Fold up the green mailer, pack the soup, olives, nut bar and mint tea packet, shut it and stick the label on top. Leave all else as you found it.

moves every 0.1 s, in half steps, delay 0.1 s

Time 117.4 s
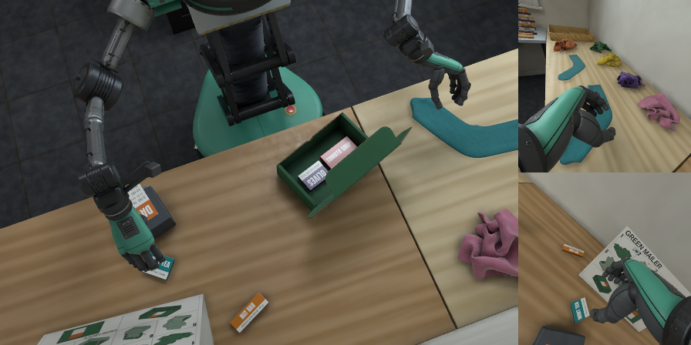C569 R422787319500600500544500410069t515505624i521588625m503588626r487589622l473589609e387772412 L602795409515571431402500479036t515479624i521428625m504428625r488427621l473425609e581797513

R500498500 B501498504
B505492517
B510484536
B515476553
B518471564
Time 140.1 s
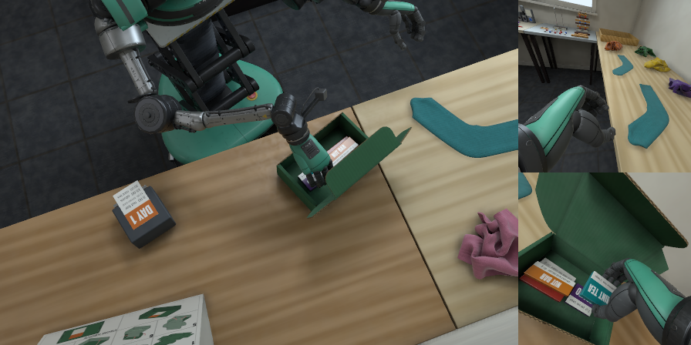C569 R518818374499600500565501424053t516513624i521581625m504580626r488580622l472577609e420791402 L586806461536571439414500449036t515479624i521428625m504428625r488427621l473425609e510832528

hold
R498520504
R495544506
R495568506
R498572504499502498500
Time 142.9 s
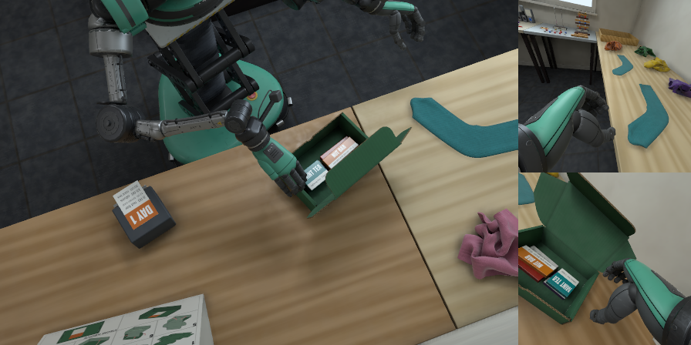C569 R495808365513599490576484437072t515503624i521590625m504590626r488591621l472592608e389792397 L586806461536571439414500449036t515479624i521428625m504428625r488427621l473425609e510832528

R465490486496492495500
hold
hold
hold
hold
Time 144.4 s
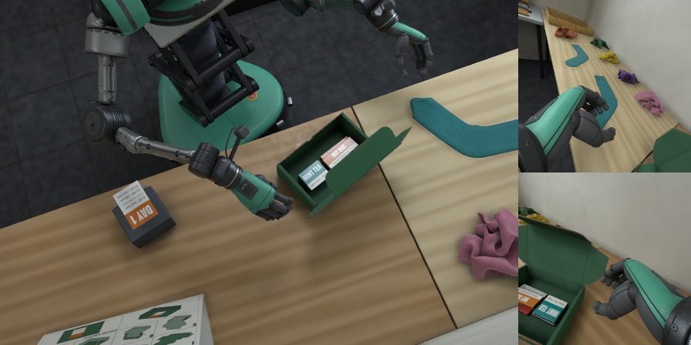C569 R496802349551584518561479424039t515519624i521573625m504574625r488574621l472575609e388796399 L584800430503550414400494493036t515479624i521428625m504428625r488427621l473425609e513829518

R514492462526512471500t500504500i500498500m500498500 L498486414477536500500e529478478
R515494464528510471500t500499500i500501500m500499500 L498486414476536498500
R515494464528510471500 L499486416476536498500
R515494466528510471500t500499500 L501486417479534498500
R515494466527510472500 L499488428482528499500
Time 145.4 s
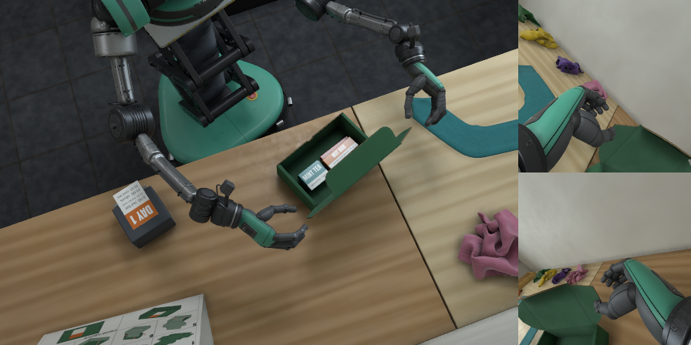C569 R505797332586535536540496408036t515521624i521573625m504572625r488574621l472575609e403801402 L583795398464526411407500538036t515479624i521428625m504428625r488427621l473425609e523818507

R508496487513506488500
hold
R500500500
hold
hold
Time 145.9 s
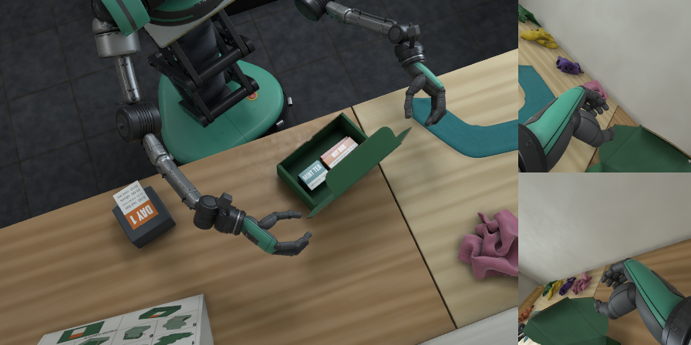C569 R507796330590526535537500407036t515521624i521573625m504572625r488574621l472575609e405801402 L583795398464526410407500537036t515479624i521428625m504428625r488427621l473425609e523818507

Le510496510
L500498500e526490528
Le538484541
Le543478545
Le542474543
Le537472540
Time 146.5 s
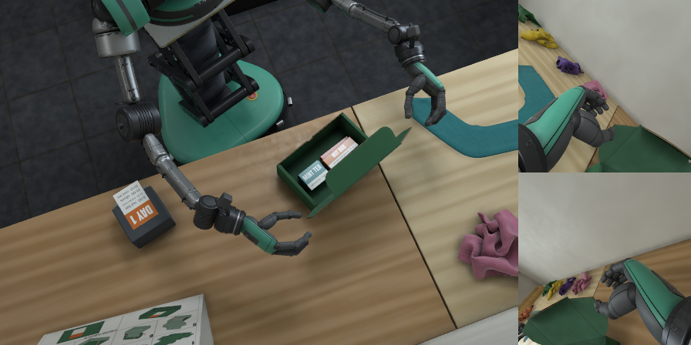C569 R507796330590526535537500407036t515521624i521573625m504572625r488574621l472575609e405801402 L583794398464526410407500537036t515479624i521428625m504428625r488427621l473425609e532814516

L498500501
hold
hold
hold
R511502514500508500500t500503500i500497500m500497500r500497500l500497500e485510504 L488504491500496500500t500498500i500504500m500503500r500503500l500502500
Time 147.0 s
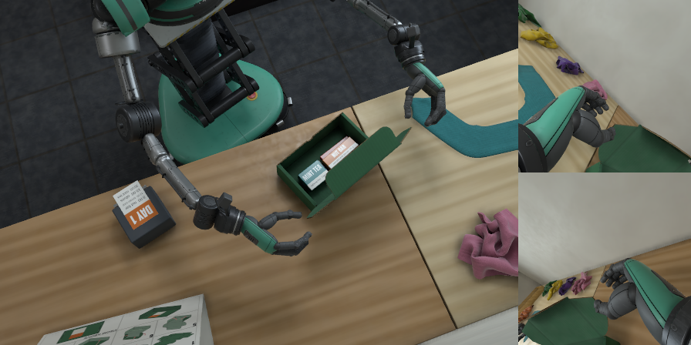C569 R507796330590526535537500407036t515521624i521573625m504572625r488574621l472575609e405801402 L582794398464526410407500537036t515479624i521428625m504428625r488427621l473425609e534812518

R522504529499516498500t500504500i500496500m500495500r500496500l500495500e474522509 L477508482497490500500t500496500i500505500m500505500r500504500l500504500
R533508545500522497500t500504500i500496500r500496500 L460510473497486500500i500505500r500504500
R536508548500526497500t500504500i500496500m500495500r500496500l500495500 L457510469498482501500t500496500i500505500m500505500r500504500l500504500
R535506547500522497500t500503500i500496500m500495500r500496500l500495500 L461508471498484501500i500505500m500505500r500504500l500505500e461528471
R526502535500518497500t500503500i500496500m500495500r500496500l501494500 L472508479498488501500t499497500i500505500m500505500r500504500l500505500e469522478
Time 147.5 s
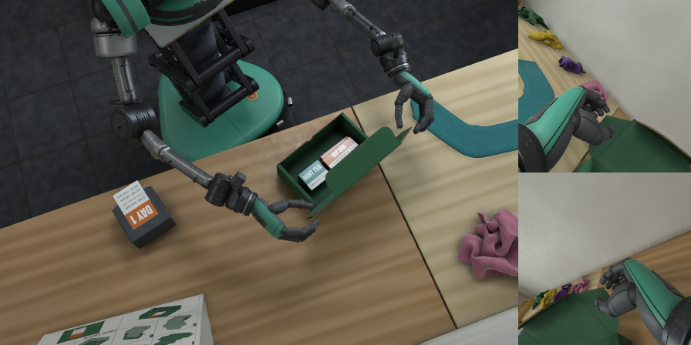C569 R514798339595525519520500402024t515527624i521567625m504565625r488567621l472568609e400807405 L575797392474525407404500526024t516474624i521435626m504435625r488433621l472431610e526818513

R514500519t500504500i500496500m500495500r500496500l501494500 L484504489t499497500i500505500m500505500r500504500l500506500e483512488
R506498508i500496500m500495500r500496500l500494500 L494500495500496500500t500497500i500505500m500505500r500504500l500506500e491506494
Rt500504500i500495500m500495500r500496500l500494500 Lt500496500i500506500m500505500r500504500l500506500e497500500
R500500500t500504500i500495500m500495500r500496500l500494500 Lt500496500i500506500m500505500r500504500l500506500
Rt500504500i500495500m500495500r500496500l500494500 L500500503t500496500i500506500m500505500r500504500l500506500
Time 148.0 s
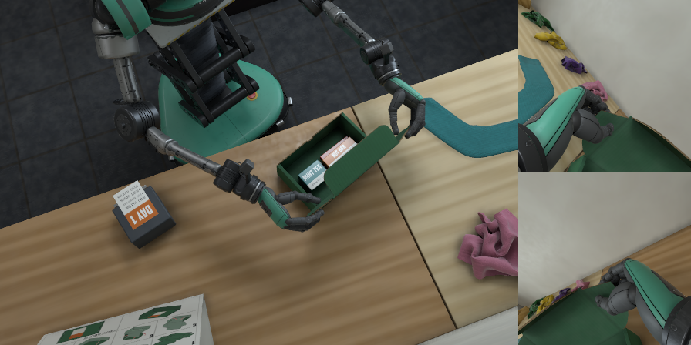C569 R516798341596524515516500401011t515532624i521560625m504557625r488561621l472559610e401810407 L573797390478524406403500523011t515469624i521443626m504443625r488440621l472440610e524819511

R500500503500502500500t500504500i500495500m500495500r500496500l500500499 L498500504t500496500i500506499m500505500r500504500l500506500
R496498511500514500500t500504500i500495500m500495500r500496500 L489498508500490500500t500496500i500505499m500505500r500504500l500505500
R491498522500526500500t500499500i500495500r500496500 L478498514500478500500t500496500i500501499m500504500r500504500
R487496530500534500500t500501500i500499500m500500499r500494500 L469496518500468500500t500499500i500501500m500500499r500505500l501503499e435540483
R487498532502538499500t500508498i500496498m500499499r500492500 L466496518500462500500t500494498i499504498m500500499r500508500l501502499e435534483
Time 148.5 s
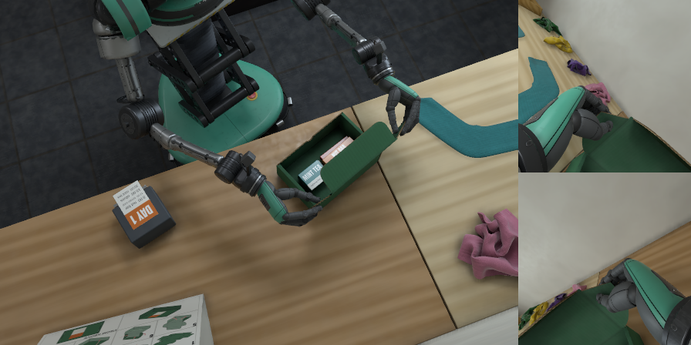C569 R515798344597525502502499400004t515534624i521555626m504552625r488555622l472559609e404817414 L570797393490524404401500511002t515465624i521447625m504448625r488446621l472446610e516824510

R487498537502540499500t501515495i499494497m500498498e536550568 L462498516500462500500t501488495i499508497m500502498e440526483
R488500541500542500500t502518493i499492496m500496498r500497499e531538562 L458500514500462500500t502484494i499509496m500504498e444520482
R490502547500542500500t502515495i499494498m500495498r501495498l501499500e528530554 L451502511500462500500r500503498e450516483
R493504550502540499500t502514495i500494498m500494498r501494497e530524550 L447504509498462501500r501504498e457510482
R501506554502538499500e527516542 L445506503498466501500t501487496m501503499e467506482
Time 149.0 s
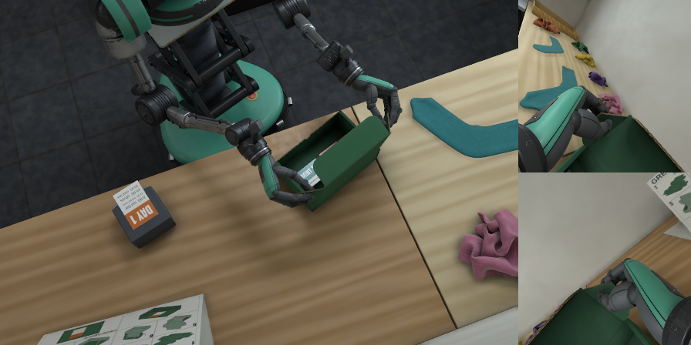C569 R511798353592524469468499405000t515539623i521553625m504553625r487553623l473559609e411827429 L561797397521524405402501478000t516462623i521449625m503449624r487449622l472448609e504829506

R506510555502534499500i500493498m501493497r501493496e523508530 L446510501500470500500e478500484
R506514555502526499500e513506518 L447516502501478502500e491500494
R502520553503518500500e499504508 L452522509501486502500e502502506
R495526546501510502500t500513495i499493497r500497499e482506499 L459528515501494502500e512506523
R488534541501504502500e467506492 L464532519501498502500e520506533
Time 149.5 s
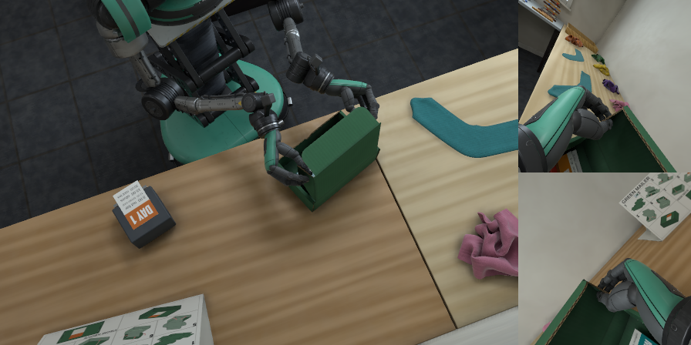C569 R510800364583523450448499414000t516539623i521554626m504554626r488551621l473559609e411828433 L551800400539523411408501460000t516462623i521447625m504447625r488451622l473448609e502830507

R485540536i499491496m500491495e459506488 L470538520502500503500t499488495m500506497e523504535
R485544534505500504500e460504487 L473542520504500502500e525502534
R486548528505500504500e468506497 L476544518505500504500e523500530
R486550521506502505500e473510508 L482546516505500504500e512502526
R484546512504504505500t499512496i499490496r501497499e479510516 L489540516505498504500e501506522
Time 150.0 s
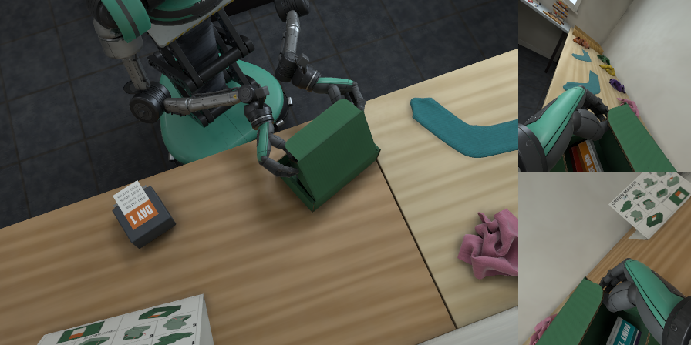C569 R504809371582525448446500416000t517539623i521554625m503553625r487550621l473559609e402830432 L545809407541525412409500458000t516462623i521446625m504449625r488452621l473448609e507831515

R484538505504504505500e485512524 L498532517504496502500t500488496i499513495r499500500
R488526501e493510520 L500520510
Rt499514495i499494498m501494497 Li499510497r500502499
hold
Rt498515495i500496499m501495498
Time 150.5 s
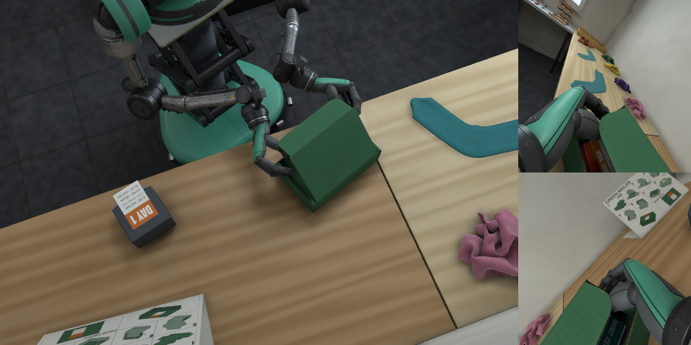C569 R502813372580526447445499417000t517537624i520551624m504551625r488550621l473559609e400832435 L545813409542527413410500456000t515463624i521449625m504449624r487451622l473448609e507832518

hold
Lt500493498i500504498m500502499r500501499
L499500498t500499500i501500500m500499500r500499500
Lt500501500i500499500l500499500
Rt497515494 L500502497t500501500i500498500m500498500r500498500l500498500
L495502506t500502500i499498500m500498500r500498500l500497500
L482502523t500503500i499498500m500497500r500497500l500496500
L471502542t500509500i500486500m500489500r500489500l498489500
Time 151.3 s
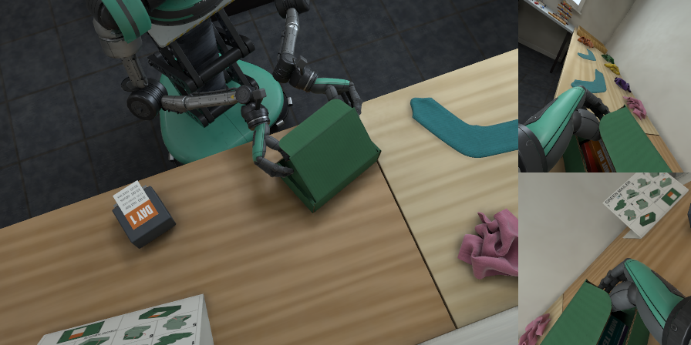C569 R501813372580526447445499417000t516537624i521551625m504551625r488550621l473559609e400832435 L544813410542527413410500456005t515466624i521446626m504446625r487448622l473446609e506832520

L469500556501504502500i500488499m500488500r500486500l499488500
L491494562507512502500t500504500i501491499l500490500e518500571
L526484565511524504500e549482589
L546476558512530503500e563470591
L545476547512528503500l500499500e557466580
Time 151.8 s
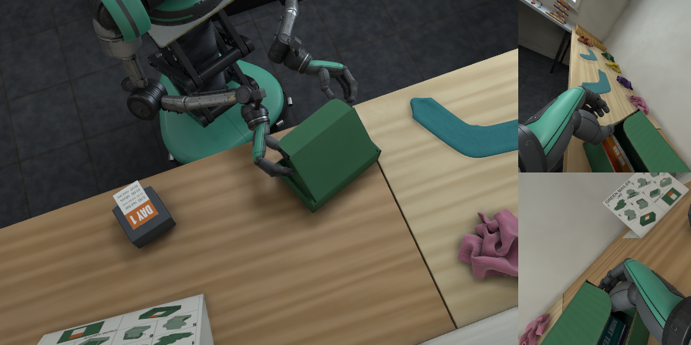C569 R501813372580526447445500417000t516537624i521551625m504551625r488550621l473559609e400832435 L541813423534531411407500464024t515473624i521434625m504434625r487434622l473433609e509832533

L530484530508520501500i500501500
hold
L504498502
hold
Rt496515494r501496498
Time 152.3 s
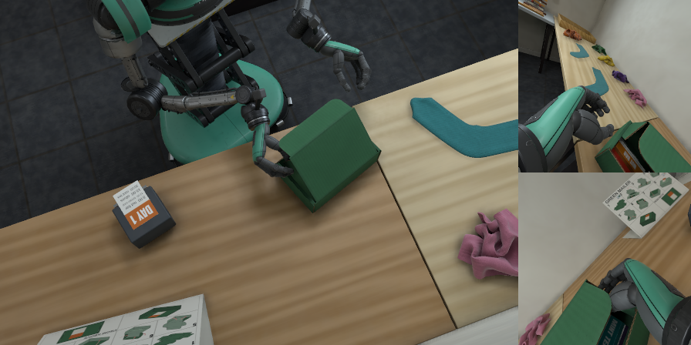C569 R501813372580527447445500417000t516537624i521551625m504551625r488550621l473559609e400832435 L547809430521537409402500478023t515472624i521435625m504434625r487434622l473432609e517827545

hold
hold
hold
L500502497
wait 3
L501484494510508500500t500507500i500493500m500493500r500493500l500493500
L502468489520518500500t500512500i500487500m500488500r500488500l500489500
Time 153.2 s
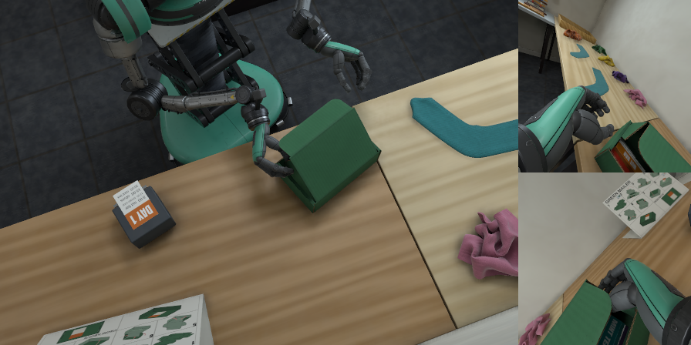C569 R501813372580527447445500417000t516537624i521551625m504551625r488549621l473559609e400832435 L547810429521537409402500478023t515473624i521434625m504434625r487434622l473432609e518827544

L501456484527524500500t500517500i500483500m500484500r500484500l500483500
L500456483527528500500t500515500i500485500m500485500r500486500l500485500
L500452483529528498500r500490500
L500454483529528498500e553456461
L498454481530528500500
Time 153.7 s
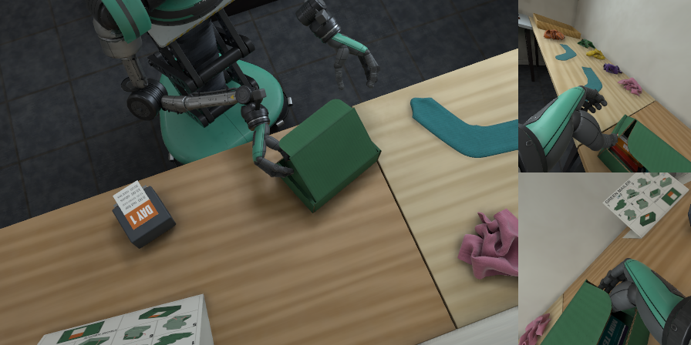C569 R501813372580526447445499417000t516537624i521551625m504551625r488549621l473559609e400832435 L546799426502557418400503500064t515492624i521414625m504413625r487413622l472411609e530818536

L496458478530528500500
L494462475529528498500
L491468472530528497500
L489474468530528497500
Rt495516494i500497499r500497498 L485476466528528497500
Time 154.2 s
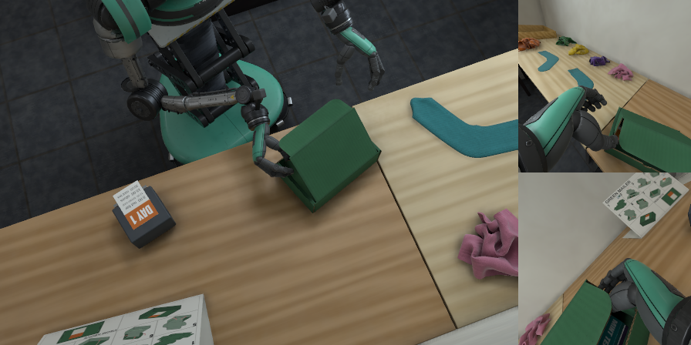C569 R501813372580526447445499417000t516537624i521551625m504551625r488549621l473559609e400832435 L544791421485577437403501524065t515493624i521413625m504413625r487412622l473411609e538807521

L483484463528528497500
L480488460529526496500
L475494456529526496500
L473498453529528496500
L471504452528528497500
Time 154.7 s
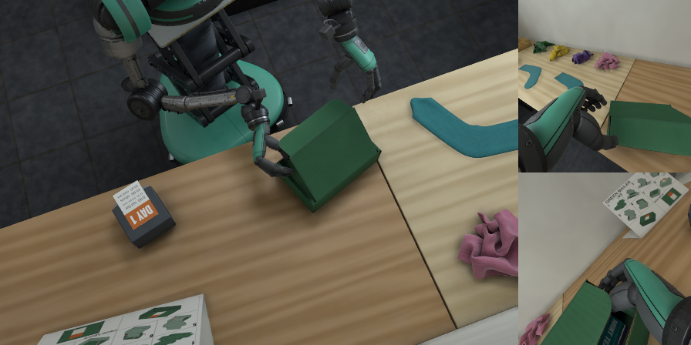C569 R501813372580526447445500417000t515537624i521551625m504551625r488549621l473559609e400832435 L539788412475590463411494546065t515493624i521413625m504413625r487412622l473411609e539797505

L470506450526526495500
L469506451528526494500
L469504451528528494500
L470504450529528496500
L470506450528526497500
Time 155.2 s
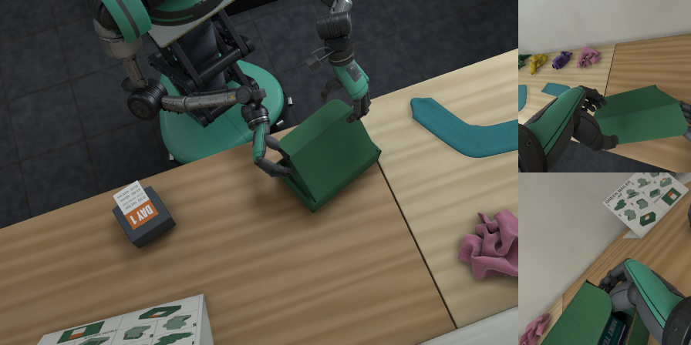C569 R501813372580527447445500417000t515537624i521551625m504551625r488549621l473559609e400832435 L532789402473596490423484561065t515493624i521413625m504413625r487412622l473411609e535788492

L467508450526526495500e467436442
L467512452526526495500e465432449
Rt497516494r501498499 L470522460524524495500e466442458
L474536469519520496500e469464468
L484546485510512497500e485494484
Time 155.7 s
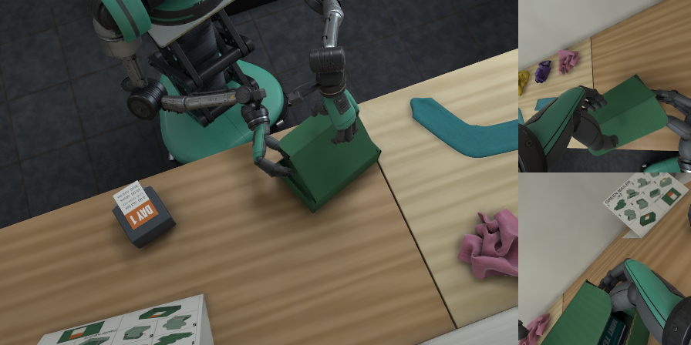C569 R501813372580526447445500417000t515537624i521551625m504551625r488549621l473559609e400832435 L524793391478595522439469573065t515493624i521413625m504413625r487412622l473411609e525772476

L492542496
L498530504500500500500
hold
hold
hold
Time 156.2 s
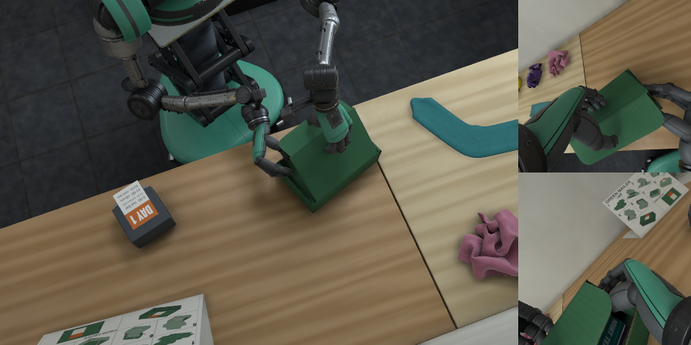C569 R501813372580527447445500417000t515537624i521551625m504551625r488550621l473559609e400832435 L522800390479594526441467574065t515493624i521413625m504413625r487412622l473411609e525774476

Rt499508497i500499499m500497498r500499499
R500504497t500501500i500499500m500499500r500500501
Rt500499500i500501500m500501500r500501500l500501500
R498506501t499499500i500502500m500502500r500502500l500502500
R488506514t499499500i500503500m500503500r500503500l500503500
R473504530t499498499i500503500m500503500r500503500l500504500
R458500541t500492499i500510500m500511500r500512500l500509500
R450498540501498502500t500492500i500511501m500512500r500512500e448508514
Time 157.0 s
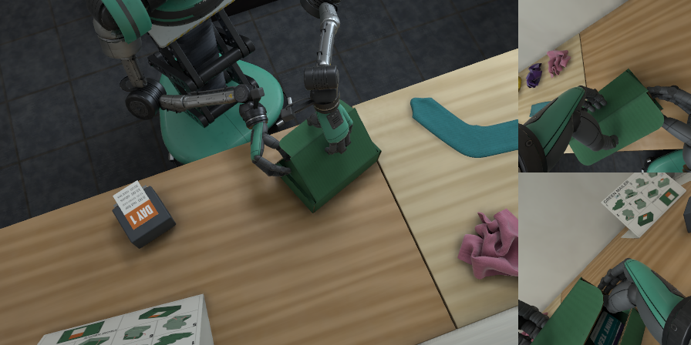C569 R498815376580528447445500417006t515533624i521555625m504555625r488553621l473563609e396833438 L522800390479594526441467574065t515493624i521413625m504412625r487412622l473411609e525774476

R435490516505488506500t500495500r499510500l500504500e425496493 Lm500501501
R424478489507480512500r499505501e407482472
R429474475507478512500t500501500 L499500498
R450478480504482509500
R474490489502490506500
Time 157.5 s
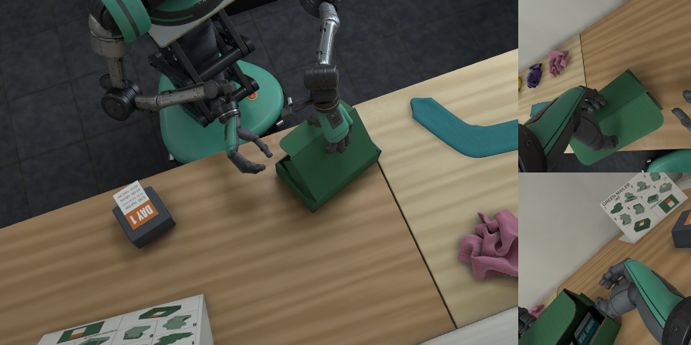C569 R483811377583535457454500411023t515527624i522565626m504566625r487566622l473568609e380831435 L522800390479594525441467574065t515493624i521413625m504412626r487412622l473411609e525774476

Lm501501500
hold
hold
hold
R488492481502502503500 L497506502488498491500t500493501i500507501m500506500r500505500l500506500
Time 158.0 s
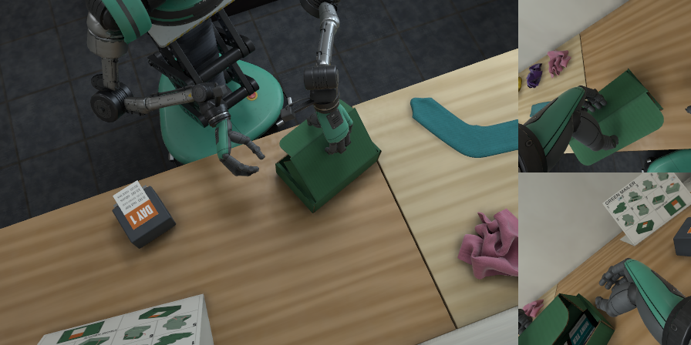C569 R480810376584537461458500409023t515528624i521565626m504566625r487566622l473568609e375829433 L522800390479594525441467574065t515493624i521413625m504413626r487412622l473411609e525774476

R477482460504502509500 L495510504476498481500t500488500i500512500m500511499r500511500l500511500
R464472432508502514500e491472454 L495514506469498476500t500488500i500512500m500512500r500512500l500511500
R457468415509502518500e488462444 L495514506469498476500t501501500i500500499m500501500r500506500l500504500
R453468410505500524500e487456442 L494518505469498476500t501496500i499500500m500499500
R458470417499496526500e485456449 L495518504469500476500i500499500
